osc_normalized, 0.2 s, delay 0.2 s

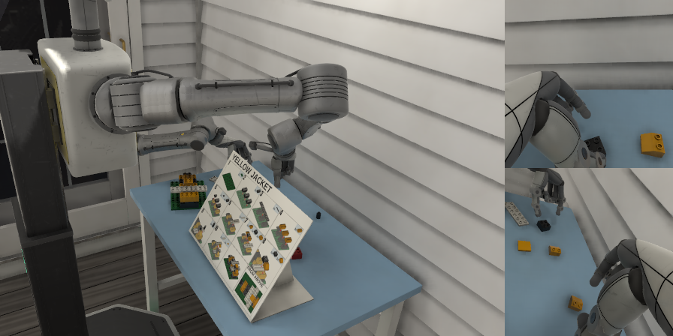R 564 -130 904, 0 0 -100, 70 71 0, 26, tips 15 22 122, 17 80 124, 7 47 80, -11 43 72. L 610 160 810, 17 -47 -86, -94 -34 0, 34, tips 13 -16 134, 16 -86 135, 7 -47 80, -11 -44 71. Base. Camera -170 -1097 1572, 49 74 -46, 85 -52 6

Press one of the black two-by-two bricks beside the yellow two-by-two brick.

[0.000, 0.000, 0.000, 0.000, 0.000, 0.000, 0.51, 0.000, 0.000, 0.000, 0.000, 0.000, 0.000, 0.000, 0.000, 0.000, 0.000, 0.000, 0.000, 0.001, 0.003, 0.000, 0.000, 0.000, 0.000, 0.34, 0.000, 0.000, 0.000, 0.000, 0.000, 0.000, 0.000, 0.000, 0.000, 0.000, 0.000, 0.000, 0.000, 0.000, 0.000]
